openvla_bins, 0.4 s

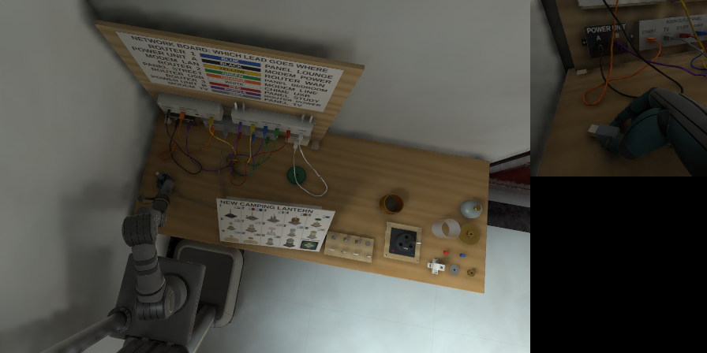R -452 5 1364, -53 -43 73, 73 -67 14, 4, tips 13 26 104, 15 49 105, 6 36 59. Base. Camera 1356, 1 -19 -98

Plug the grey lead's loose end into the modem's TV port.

128 126 118 128 128 128 0 128 125 129 127 130 129 128 128 126 128 128 128
